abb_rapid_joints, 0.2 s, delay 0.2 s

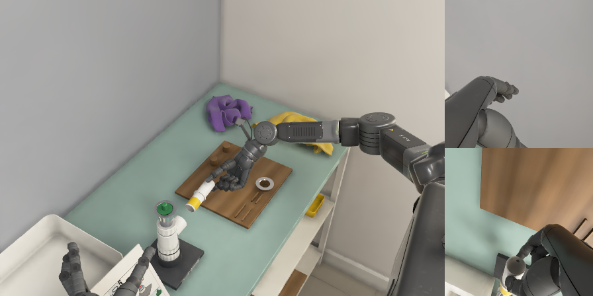R joints 58 52 -71 67 118 -48 109, 597 -272 116, 48 87 -10, 1 -13 -99, 14, tips 16 27 124, 15 68 125, 7 45 63, -10 43 56, -22 41 51. L joints 30 38 16 120 69 -54 88, 484 279 521, 42 -89 17, -90 -43 -1, 96, tips 15 12 123, 21 -106 124, 4 -106 125, -13 -107 122, -28 -104 102. Torso joints 363. Base. Camera 139 614 1142, 32 -68 -66, -90 -44 2
T_ROB_R: MoveAbsJ [58.3,52.2,-70.8,67.2,118.1,-47.7,108.7], vmax, fine, tool0;
T_ROB_R: g_MoveTo 14.1;
T_ROB_R: Set_thumb [16.4,27.1,124.0];
T_ROB_R: Set_index [14.6,67.7,124.8];
T_ROB_R: Set_middle [6.5,44.8,63.1];
T_ROB_R: Set_ring [-10.2,42.6,55.8];
T_ROB_R: Set_little [-21.8,41.4,50.8];
T_ROB_L: MoveAbsJ [29.8,37.8,15.8,119.7,68.9,-54.0,87.6], vmax, fine, tool0;
T_ROB_L: g_MoveTo 96.0;
T_ROB_L: Set_thumb [15.0,12.0,123.1];
T_ROB_L: Set_index [21.1,-105.6,124.2];
T_ROB_L: Set_middle [4.0,-106.2,125.3];
T_ROB_L: Set_ring [-12.5,-106.9,121.5];
T_ROB_L: Set_little [-28.1,-104.4,102.2];
Set_torso [363.4];
Set_base [0.0,0.0,0.0];

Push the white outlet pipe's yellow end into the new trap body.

T_ROB_R: MoveAbsJ [55.3,50.5,-70.9,70.1,123.9,-42.5,109.3], vmax, fine, tool0;
T_ROB_R: g_MoveTo 0.0;
T_ROB_R: Set_thumb [17.8,46.2,118.0];
T_ROB_R: Set_index [17.4,48.8,119.0];
T_ROB_R: Set_ring [-10.3,42.8,55.4];
T_ROB_R: Set_little [-21.4,41.4,50.8];
T_ROB_L: MoveAbsJ [29.9,37.9,15.8,119.7,68.8,-54.0,87.7], vmax, fine, tool0;
Set_base [0.0,-0.1,0.0];
